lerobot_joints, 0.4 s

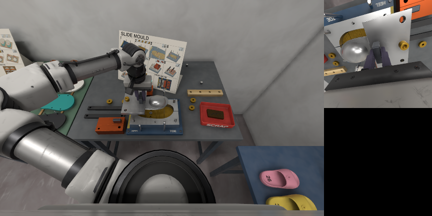R joints -74 107 93 120 -103 -80 -44, 648 101 129, 0 2 -100, 0 100 2, 18. Torso joints 647. Base. Head 0 54. Camera 243 0 609, 58 0 -81, 0 -100 0
{"j1.pos": -73.9, "j2.pos": 107.3, "j3.pos": 92.9, "j4.pos": 119.9, "j5.pos": -103.1, "j6.pos": -79.6, "j7.pos": -44.4, "grip.pos": 16, "t1.pos": 647.4, "forward.pos": 0.0, "left.pos": 0.0, "turn_left.pos": 0.0, "pan.pos": 0.1, "tilt.pos": 54.4}

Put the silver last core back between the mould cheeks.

{"j1.pos": -72.5, "j2.pos": 105.7, "j3.pos": 93.4, "j4.pos": 124.0, "j5.pos": -101.0, "j6.pos": -78.8, "j7.pos": -49.8, "grip.pos": 0, "t1.pos": 648.1, "forward.pos": 0.0, "left.pos": 0.0, "turn_left.pos": 0.0, "pan.pos": -0.1, "tilt.pos": 54.3}
